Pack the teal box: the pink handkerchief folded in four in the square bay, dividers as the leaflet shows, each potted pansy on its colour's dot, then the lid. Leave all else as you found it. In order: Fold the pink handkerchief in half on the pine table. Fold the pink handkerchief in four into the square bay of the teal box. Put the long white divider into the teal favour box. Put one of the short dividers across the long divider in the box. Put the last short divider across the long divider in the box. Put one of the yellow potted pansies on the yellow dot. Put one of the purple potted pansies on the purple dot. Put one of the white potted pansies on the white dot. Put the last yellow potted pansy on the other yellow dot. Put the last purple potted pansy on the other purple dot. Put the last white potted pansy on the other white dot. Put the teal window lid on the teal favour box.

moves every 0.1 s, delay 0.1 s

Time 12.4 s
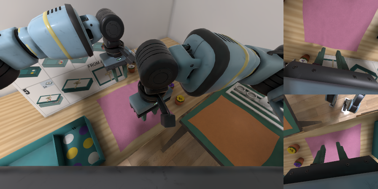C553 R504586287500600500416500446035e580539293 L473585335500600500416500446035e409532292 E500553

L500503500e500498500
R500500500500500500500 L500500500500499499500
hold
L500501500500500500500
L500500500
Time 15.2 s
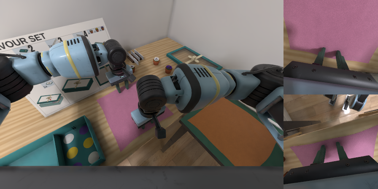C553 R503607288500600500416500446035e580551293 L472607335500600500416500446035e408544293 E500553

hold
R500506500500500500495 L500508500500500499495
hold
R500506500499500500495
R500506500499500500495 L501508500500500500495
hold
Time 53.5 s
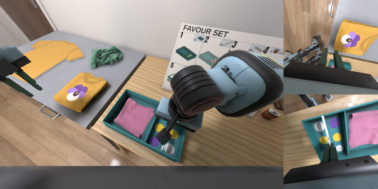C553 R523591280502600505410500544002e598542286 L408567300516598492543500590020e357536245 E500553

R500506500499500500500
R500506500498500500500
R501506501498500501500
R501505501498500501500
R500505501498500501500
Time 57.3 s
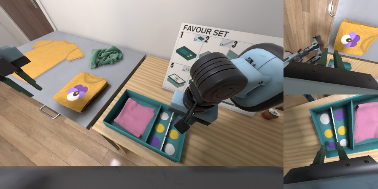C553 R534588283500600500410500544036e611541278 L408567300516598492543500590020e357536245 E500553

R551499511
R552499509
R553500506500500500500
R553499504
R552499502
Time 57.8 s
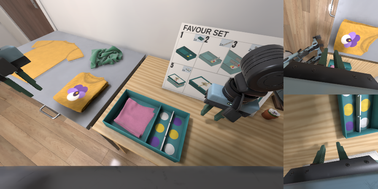C553 R563588288500600499410500544036e632540254 L408567300516598492543500590020e357536245 E500553

R553499501
R552500501
R553499500
R553499500
R553499501
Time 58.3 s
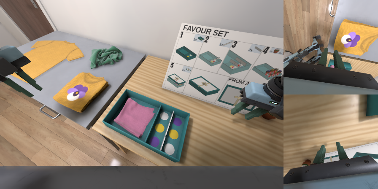C553 R595587288499600499410500544036e642538226 L408567300516598492543500590020e357536245 E500553

R552500501
R552499501
R553499501501501500500
R553499503
R552499507
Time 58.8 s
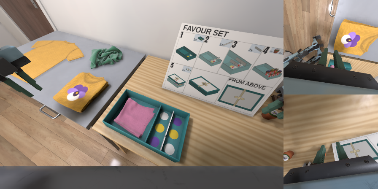C553 R621587288499600499410500544036e643536215 L408567300516598492543500590020e357536245 E500553

R551499513
R550500517
R547500522
R545500527
R543499531e495504536
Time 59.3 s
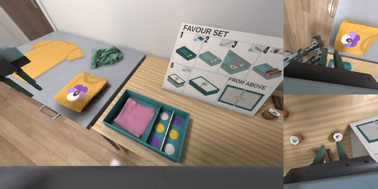C553 R648586295499600499411499545036e643537219 L408567300516598492543500590020e357536245 E500553

R542499534501500499500e492501542
R538500533e489499545
R532502528
R521506519
R510511511
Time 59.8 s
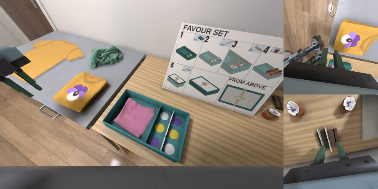C553 R670586310499600500411499545036e638538241 L408567300515598492543500590020e357536245 E500553

R504509505
hold
hold
hold
hold
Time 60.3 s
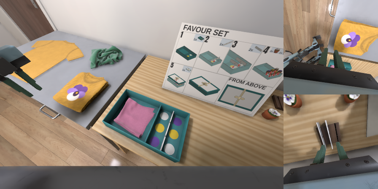C553 R673590313500600500411500545036e636539246 L408567300516598492543500590020e357536245 E500553

R499507500500500500482
R499515499
R500520499500500499500
R500521500
R500520500
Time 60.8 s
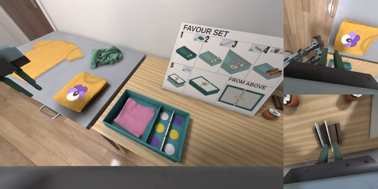C553 R673595313500600500411500545018e637540245 L408567300516598492543500590020e357536245 E500553

R500516500
R500509500
hold
hold
R500500500
hold
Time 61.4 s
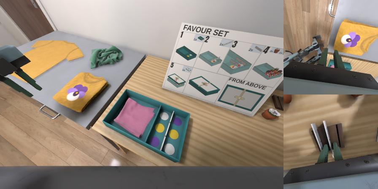C553 R673602313501600500410501545018e637543245 L408567300516598492543500590020e357536245 E500553

hold
R500500500500500500482
hold
hold
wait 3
R500494500
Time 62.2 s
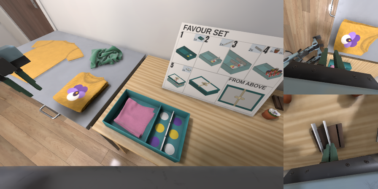C553 R673602313501600500410501545002e637543245 L408567300516598492543500590020e357536245 E500553

R500486500
R500476500500498500500
R498469499500496500500
R489468494500491500500
R479471487500487500500
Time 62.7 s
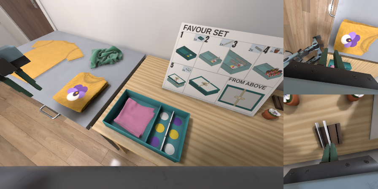C553 R672592313500600500409500542002e637540244 L408567300516598492543500590020e357536245 E500553

R467482480500486500500
R458494476499486500500
R453500473499486501500
R452501473499487501500
R453501473499487501500
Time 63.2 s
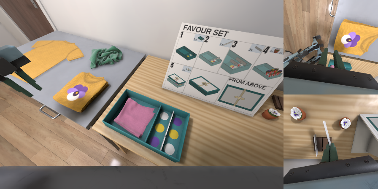C553 R654584303501600500402501518002e642538227 L408567300516598492543500590020e357536245 E500553

R453501474500486501500
R453501475500486501500
R452501475499486501500
R451501478499487501500
R450501482499486501500
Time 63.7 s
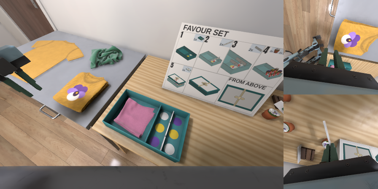C553 R629584289501600500400501492002e643536214 L408567300516598492543500590020e357536245 E500553

R449501488499486501500
R447501493499486501500
R446500498500486501500
R447500502500486500500e496504537
R448501505499487500500
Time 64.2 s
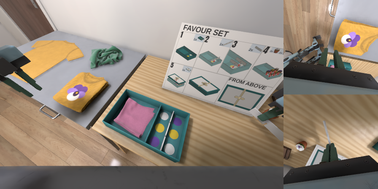C553 R601584284501600500406501467002e643537220 L408567300515598492543500590020e357536245 E500553

R448501506500487501500e490501546
R447501504500486501500
R448498503500486500500
R448500502500487500500
R448501501500487500500
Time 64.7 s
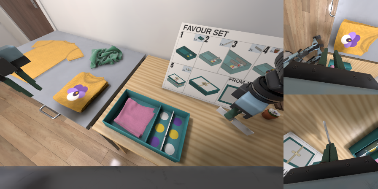C553 R572584286501600500417501444002e636538246 L408567300515598492543500590020e357536245 E500553

R447500499500486500500e469501549
R448500496500486501500e465499545
R448500492500487501500e462498542
R448500489500487500500
R450500485499486500500
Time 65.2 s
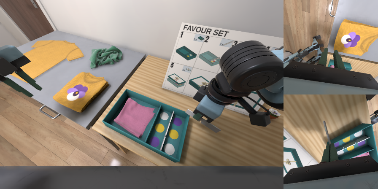C553 R543585285500600500434500425002e618539272 L408567300515598492543500590020e357536245 E500553

R452500483499486501500
R457500483500488501500
R464502486500490500500
R476506491500494500500
R488510495500497501500
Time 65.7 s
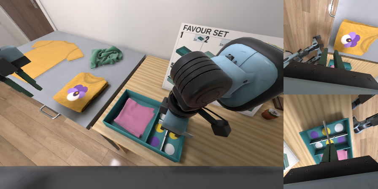C553 R519585277501600500453500412002e594539288 L408567300515598492543500590020e357536245 E500553

R496507498
hold
R500500500
hold
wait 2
R499502500
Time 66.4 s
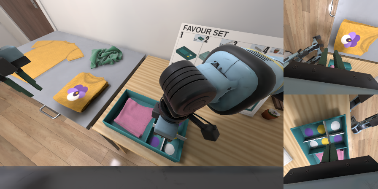C553 R516588276500600500456500410002e591541290 L408567300516598492543500590020e357536245 E500553

R499504500
R499504500
R499504500
R499505500
R499506500
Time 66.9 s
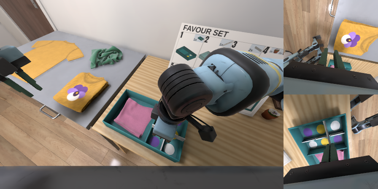C553 R515590276500600500456500410002e590543290 L408567300516598492543500590020e357536245 E500553

R500506500
R501505499
R502505499
R502505499
R501505500
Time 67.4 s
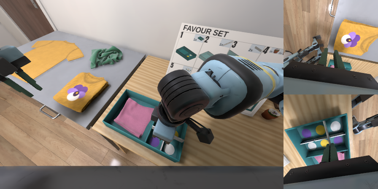C553 R516593275500600500456500410002e591544290 L408567300516598492543500590020e357536245 E500553

R500506500
R499506500
R499506500e501501500
R500505500e501500500
R500505501e501501500
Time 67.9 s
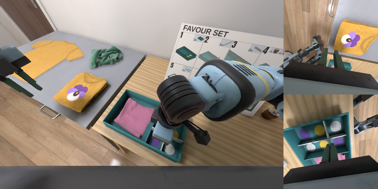C553 R515596275500600500456500410002e591546289 L408567300516598492543500590020e357536245 E500553

R500505500
R500505500
R500506500
R500506500
R500505500
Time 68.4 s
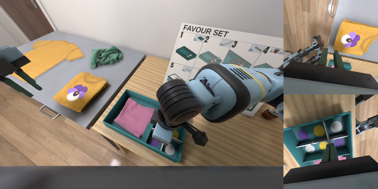C553 R515599275500600500456500410002e591547289 L408567300516598492543500590020e357536245 E500553

R500505500
R500505500
R500505500
R500506500
R500506500
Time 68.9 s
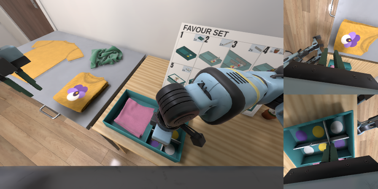C553 R515602275500600500456500410002e591549289 L408567300516598492543500590020e357536245 E500553

R500505501
R500500500
hold
hold
hold
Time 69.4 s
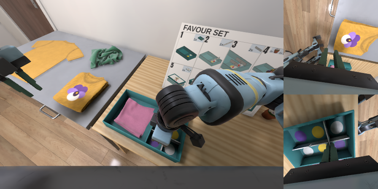C553 R515602275500600500456500410002e591549289 L408567300516598492543500590020e357536245 E500553

hold
hold
R500500501500500500516
hold
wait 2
R500498500
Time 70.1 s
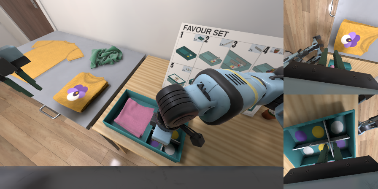C553 R515602275500600500456500410018e591549289 L408567300516598492543500590020e357536245 E500553

R500492500
R500485499
R500475499
R504470501500501500518
R518475506500505500500
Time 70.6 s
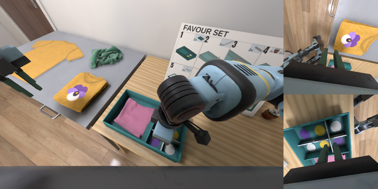C553 R516592276500600500455500411018e592544289 L408567300516598492543500590020e357536245 E500553

R534484512500509500500
R545491516500512500500
R549497517500514500500
R550500516500515500500e549497463
R551500515500514500500e544496460
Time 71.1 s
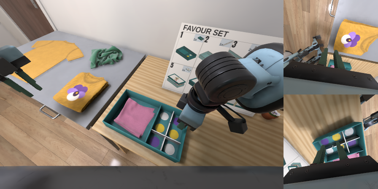C553 R537588283499600500438500421036e610541279 L408567300516598492543500590020e357536245 E500553

R552499510500514500500e541497456
R552499505500514500500e538497453
R552499499500515500500
R552500494500514499500
R553500491500514499500
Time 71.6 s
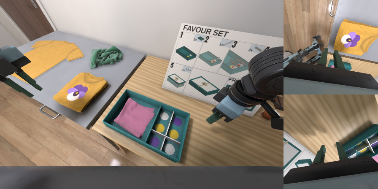C553 R565587285499600500419499441036e632540254 L408567300516598492543500590020e357536245 E500553

R553499491500514500500
R552499495500514500500
R552500500500515500500
R553500505500515499500
R552499508500514499500
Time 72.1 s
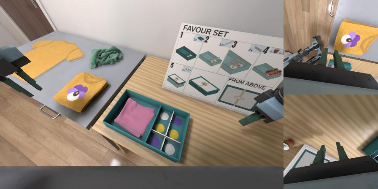C553 R594587283499600501406499465036e642538225 L408567300516598492543500590020e357536245 E500553

R551499513500514500500
R551499516500514500500
R551499518500514500500
R550499518500514499500
R550500518500514499500
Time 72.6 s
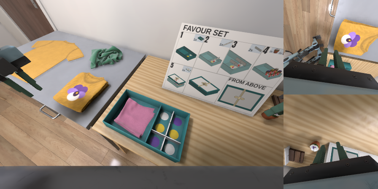C553 R622587290499600500400499491036e643536216 L408567300516598492543500590020e357536245 E500553

R550500519500514499500
R549499519501514500500
R549499519501514500500
R550500519500514499500
R550500519500514499500e496501526 Le499500500
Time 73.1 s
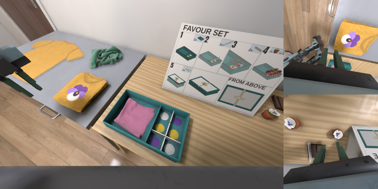C553 R650586299499600500402499517036e643538221 L408567300516598492543500590020e357536245 E500553

R550500520500514499500e495499531
R549499520501514499500
R543500518501512499500
R535503515500510499500
R522508510500506499500
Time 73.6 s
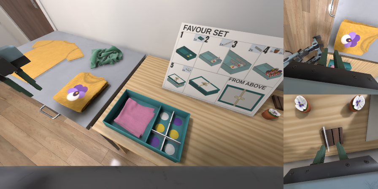C553 R675586308499600500409499541036e639538238 L408567300515598492543500590020e357536245 E500553

R510511506500503499500
R504507503
hold
R500500501
hold
